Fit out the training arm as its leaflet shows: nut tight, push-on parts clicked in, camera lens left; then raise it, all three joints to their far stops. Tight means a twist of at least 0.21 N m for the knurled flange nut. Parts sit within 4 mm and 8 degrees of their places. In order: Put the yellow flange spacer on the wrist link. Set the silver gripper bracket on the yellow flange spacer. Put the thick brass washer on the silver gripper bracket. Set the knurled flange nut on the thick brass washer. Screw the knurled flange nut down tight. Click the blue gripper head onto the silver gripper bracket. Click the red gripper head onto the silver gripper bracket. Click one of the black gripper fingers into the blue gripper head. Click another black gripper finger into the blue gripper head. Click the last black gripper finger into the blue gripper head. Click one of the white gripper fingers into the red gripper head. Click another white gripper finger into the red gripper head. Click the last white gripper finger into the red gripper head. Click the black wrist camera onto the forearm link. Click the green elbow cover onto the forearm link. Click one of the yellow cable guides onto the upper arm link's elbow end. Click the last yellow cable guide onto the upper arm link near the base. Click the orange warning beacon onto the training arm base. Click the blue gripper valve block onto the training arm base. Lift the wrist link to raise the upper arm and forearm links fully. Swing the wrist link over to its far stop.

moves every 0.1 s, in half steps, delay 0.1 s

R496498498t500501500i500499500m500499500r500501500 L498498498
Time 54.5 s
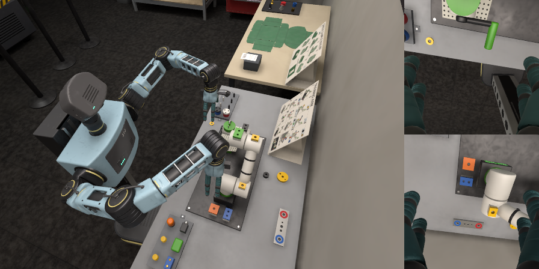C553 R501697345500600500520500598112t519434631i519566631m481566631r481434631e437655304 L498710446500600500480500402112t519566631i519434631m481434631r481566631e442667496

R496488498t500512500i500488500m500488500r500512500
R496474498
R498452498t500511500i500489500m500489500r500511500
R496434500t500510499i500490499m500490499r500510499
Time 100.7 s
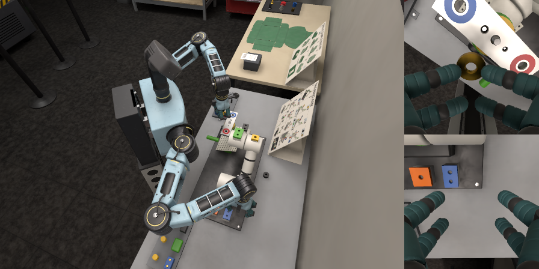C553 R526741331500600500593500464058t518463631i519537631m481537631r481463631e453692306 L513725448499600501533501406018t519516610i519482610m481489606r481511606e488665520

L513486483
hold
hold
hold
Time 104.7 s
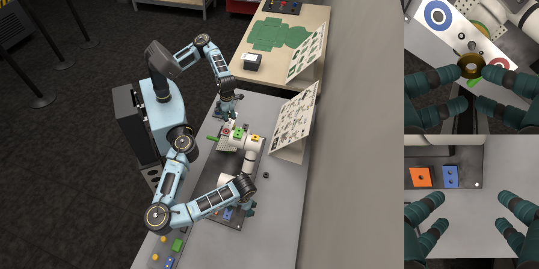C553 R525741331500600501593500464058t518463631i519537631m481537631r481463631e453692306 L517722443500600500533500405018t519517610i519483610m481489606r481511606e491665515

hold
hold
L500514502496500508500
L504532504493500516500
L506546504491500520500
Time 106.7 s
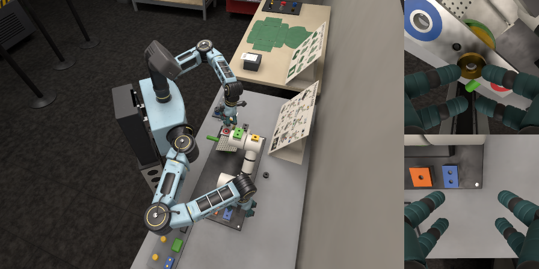C553 R525741331500600501593500464058t518463631i519537631m481537631r481463631e453692306 L518734443486599494533499405018t519517610i519483610m481489606r481511606e493673516

L496510502
L496510500
L498512500
L498512500
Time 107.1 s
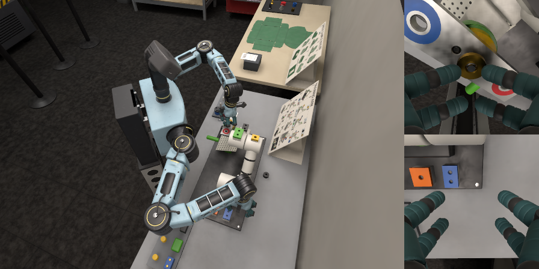C553 R525741331500600501593500464058t518463631i519537631m481537631r481463631e453692306 L518735443486599494533499405018t519517610i519483610m481489606r481511606e493674516

L498510502
L498508502
hold
L498498502
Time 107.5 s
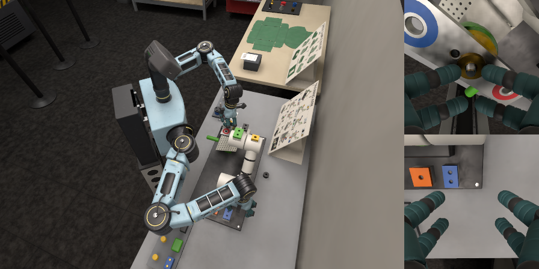C553 R525741331500600501593500464058t518463631i519537631m481537631r481463631e453692306 L518737443487599494533499405018t519517610i519483610m481489606r481511606e493675516

hold
hold
hold
hold
hold
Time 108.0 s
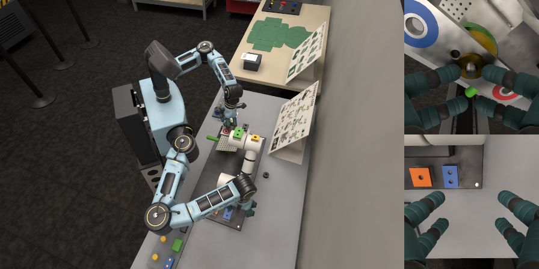C553 R526741331500600501593500464058t518463631i519537631m481537631r481463631e453692306 L518737443487599494533499405018t519517610i519483610m481489606r481511606e493675516

Lt500498498i500504498
Lt500499500i500501500
Lt500502500i500498500m500498500r500502500
Lt500505500i500496500m500496500r500504500
Lt500509500i500491500m500489501r500511501
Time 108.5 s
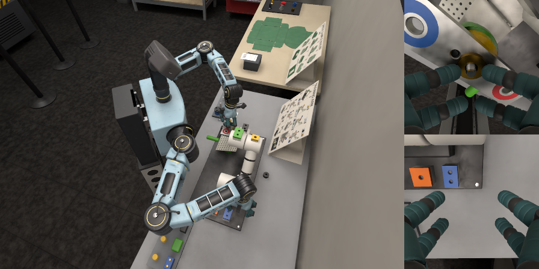C553 R526741331500600501593500464058t518463631i519537631m481537631r481463631e453692306 L518737443486599494533499405018t519517610i519482610m481489606r481511606e493675516

Lt500509501i500492501m500488503r500512503
Lt500506501m500489504r500511504
hold
hold
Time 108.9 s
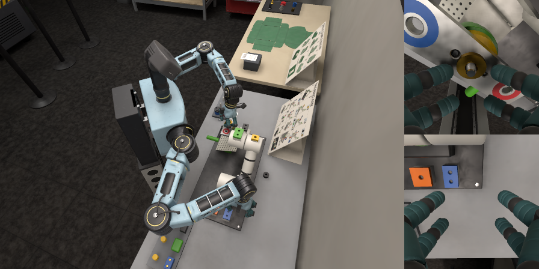C553 R525741331500600501593500464058t518463631i519537631m481537631r481463631e453692306 L518737443486599494533499405036t519526611i519475611m481478609r481522609e493675516

Lm500498501r500502501
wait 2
L496486502
L498472504t500497498i500503498m500503498r500497498
L503464516
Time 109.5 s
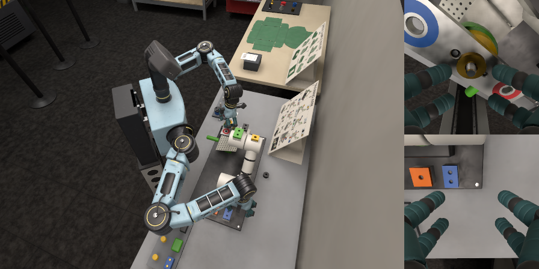C553 R526741331500600501593500464058t518463631i519537631m481537631r481463631e453692306 L518737443486599494533499405037t519527611i519474611m481474611r481526611e493675516

L510464535t500497498
L520470567t500499499m500501499r500499499
L531476596t500497498i500504498m500504498r500496498
L537486616t500499499i500502499m500502499r500498499
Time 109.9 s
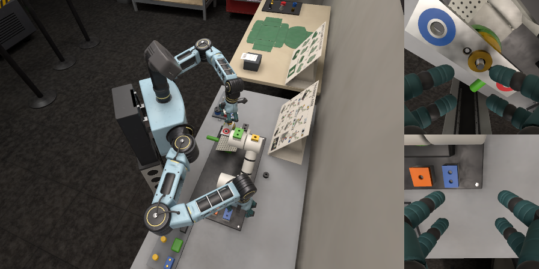C553 R525741331500600501593500464058t518463631i519537631m481537631r481463631e453692306 L519731447487599494533499405032t519524609i519476609m481476609r481524609e491673520

L541498627t500498499i500504498m500504498r500496498
L543512629t500501501i500499501m500499501r500501501
L545524627t500499500i500502500m500502500r500498500
L545534625t500500501i500499501m500499501r500501501
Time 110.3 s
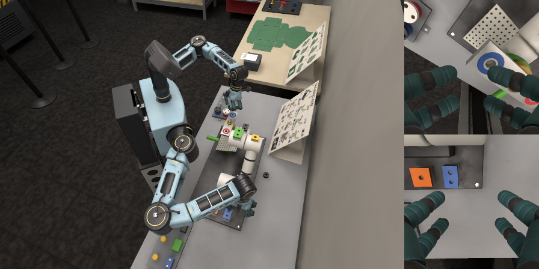C553 R525741331500600501593500464058t518463631i519537631m481537631r481463631e453692306 L527730468487599493533498406027t519522608i519479608m481479607r481521607e484674530

L545542623m500499501r500501501
L543550621i500499501
L543552621
L543552621e491518510
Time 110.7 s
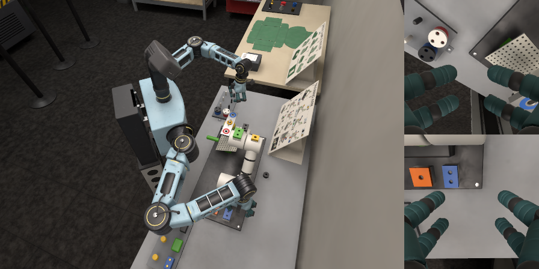C553 R525741331500600501593500464058t518463631i519537631m481537631r481463631e453692306 L535736488486599493533498405028t519522609i519479609m481479609r481521609e479679535

L541548619
L536538606
L527528590
L517516557
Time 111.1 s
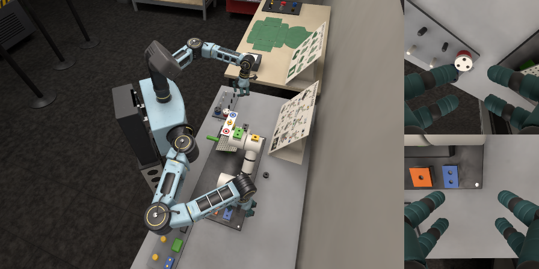C553 R525741331500600501593500464058t518463631i519537631m481537631r481463631e453692306 L541743506486599493533498406028t519522609i519478609m481478609r481522609e477682537

hold
L501502510
L498500502502500498500
hold
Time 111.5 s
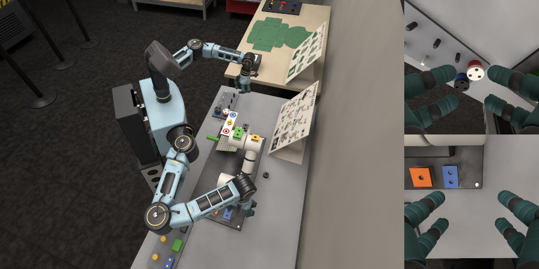C553 R525741331500600501593500464058t518463631i519537631m481537631r481463631e453692306 L544746515486599493533498405028t519522609i519478609m481478609r481522609e478683537

hold
hold
B500500498
B500502493
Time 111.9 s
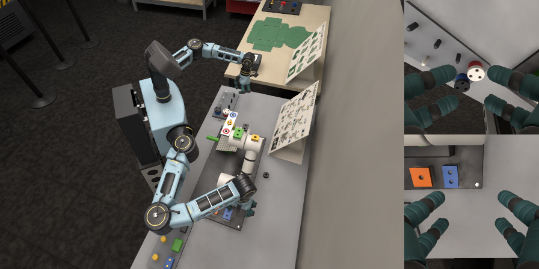C553 R525741331500600501593500464058t518463631i519537631m481537631r481463631e453692306 L544746515487599494533499405028t519522609i519478609m481478609r481522609e477683537

B500504484
B500506475
B500508468
B500510460
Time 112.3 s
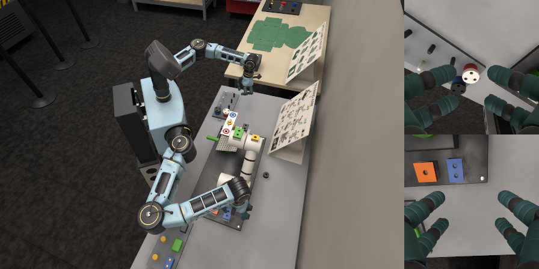C553 R520741328500600501591500459058t518463631i519537631m481537631r481463631e447692307 L549746510486599495527499404028t519522609i519478609m481478609r481522609e482683536

B500512453
B500514446
B500515440
B500516434
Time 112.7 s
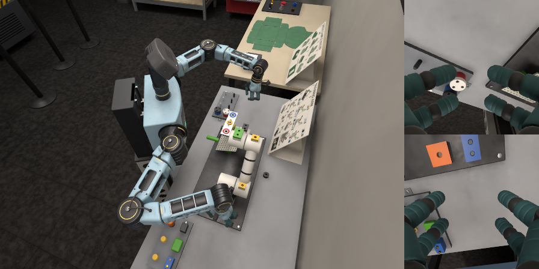C553 R503741322500600501584500445058t518463631i519537631m481537631r481463631e430692311 L559746498486599497513499401028t519522609i519478609m481478609r481522609e496683534

B500517429
B501518425
B501519422
B501520420
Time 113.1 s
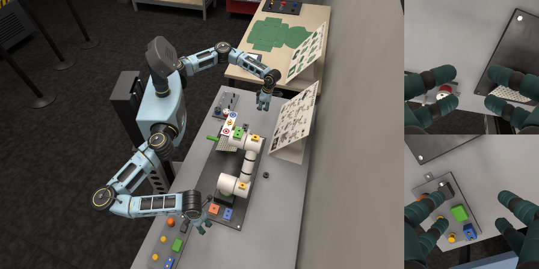C553 R481741317501600500572500431058t518463631i519537631m481537631r481463631e405692322 L569746480485599500494499400028t519522609i519478609m481478609r481522609e516683526

B501521418
B501521417
B500520417
B500519419
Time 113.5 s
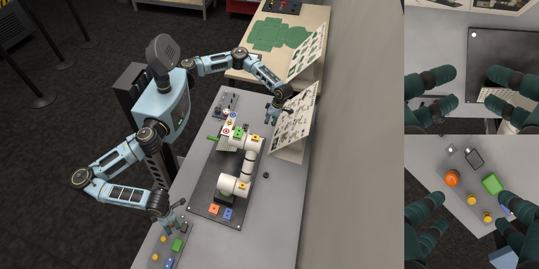C553 R448741319501600500550500413058t518463631i519537631m481537631r481463631e379692342 L578746451486599504466499406028t519522609i519478609m481478609r481522609e537683511

B501519421
L500498502 B501519424
B500518427
B500517431
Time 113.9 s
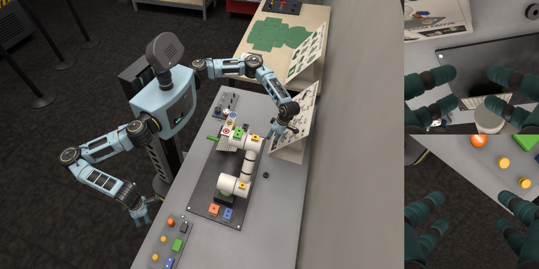C553 R421741327501600500528500404058t518463631i519537631m481537631r481463631e359692366 L578746424487599507445499416028t519522609i519478609m481478609r481522609e553683493

B500516437
B500514443
B500513449
B500511456
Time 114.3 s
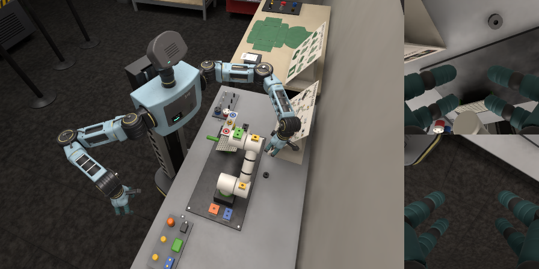C553 R402740338501600500510500400058t518463631i519537631m481537631r481463631e348692389 L575746404489599509431499428028t519522609i519478609m481478609r481522609e563683476

B500509463
B500507471
B500505480
B500503488
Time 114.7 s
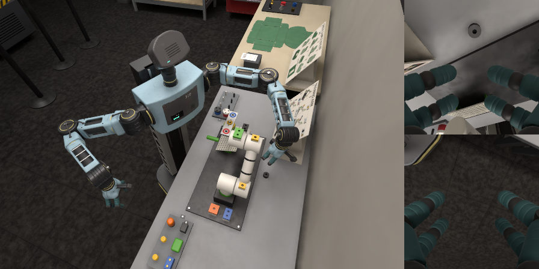C553 R393741345501600500500500400058t518463631i519537631m481537631r481463631e343692403 L571746394490599510424499435028t519522609i519478609m481478609r481522609e567683464

hold
hold
hold
L502518502498496498500
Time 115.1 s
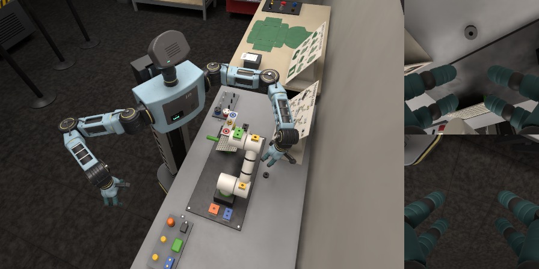C553 R391741346501600500498500400058t518463631i519537631m481537631r481463631e343692406 L570746392490599510423499437028t519522609i519478609m481478609r481522609e568683462

L506540502498492498500
L514570505494484496500
L522590503492476494500
L524604503491472489500
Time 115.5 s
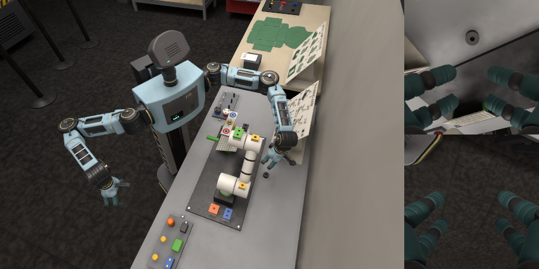C553 R391741346501600500498500400058t518463631i519537631m481537631r481463631e343692406 L572754392491599508426499432028t519522609i519478609m481478609r481522609e568685463

L518610501491468487500
L504612500491468487500
L488608499493470490500
L476590497492476492500
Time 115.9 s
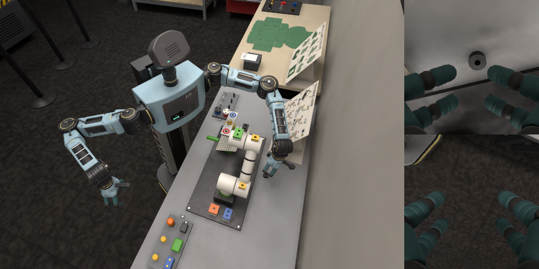C553 R391741346501600500498500400058t518463631i519537631m481537631r481463631e343692406 L574772392496600503440500420028t519522609i519478609m481478609r481522609e568693463

L472568496494482492500
L478540499
hold
L496506502498498500500
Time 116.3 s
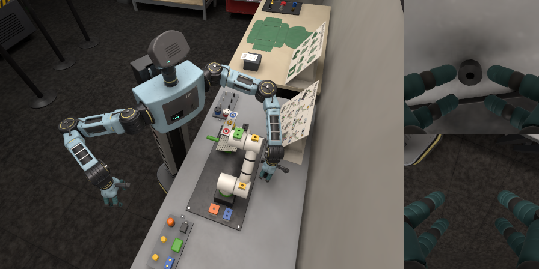C553 R391741346501600500498500400058t518463631i519537631m481537631r481463631e343692406 L570783391500600501448500415028t519522609i519478609m481478609r481522609e566698462

hold
hold
hold
L502516504
L502532508
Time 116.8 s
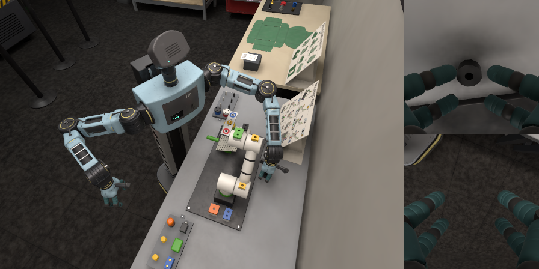C553 R391741346501600500498500400058t518463631i519537631m481537631r481463631e343692406 L570784391500600500448500414028t519522609i519478609m481478609r481522609e566698462

L502540508
L502534506
hold
L500508502
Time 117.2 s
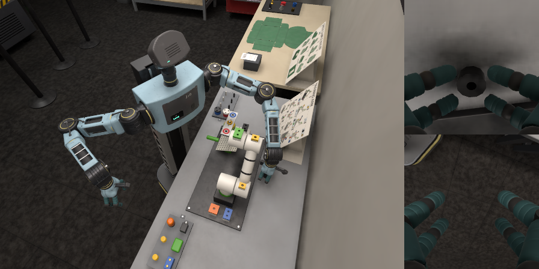C553 R391741346501600500498500400058t518463631i519537631m481537631r481463631e343692406 L571789392500600500448500414028t519522609i519478609m481478609r481522609e565701461

hold
Lt500495500i500505500m500505500r500495500
hold
Lt500495500i500505500
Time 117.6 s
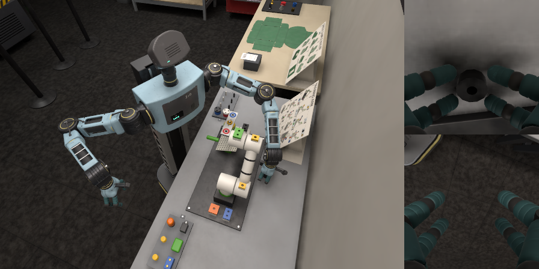C553 R391741346501600500498500400058t518463631i519537631m481537631r481463631e343692406 L571790392500600500448500414028t519522609i519478609m481478609r481522609e565702461

Lt500495500i500505500m500505500r500495500
Lt500495500i500505500m500505500r500495500
Lt500495500i500505500m500505500r500495500
Lt500495500i500505500m500505500r500495500
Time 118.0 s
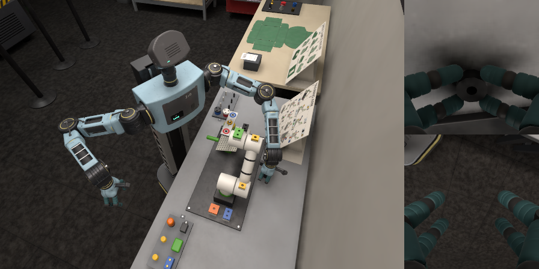C553 R391741346501600500498500400058t518463631i519537631m481537631r481463631e343692406 L571790392500600500448500414014t519515609i519485609m481485609r481515609e565702461

Lt500501500i500505500m500499500r500499500
Lt500500499i500501499m500501499r500499499
Lt500498498i500503497m500504497r500496497
Lt500495497i500506495m500508495r500493495
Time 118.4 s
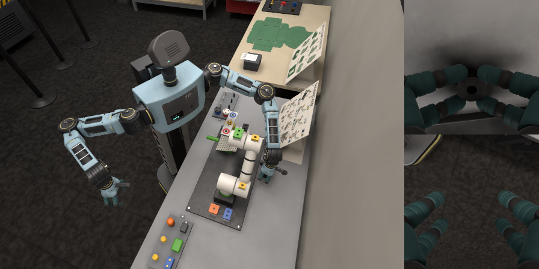C553 R391741346501600500498500400058t518463631i519537631m481537631r481463631e343692406 L571790392500600500448500414009t519513609i519489610m481486609r481513609e565701461

Lt500494497i500507495m500509495r500492495
hold
Lt500497498m500505497
hold
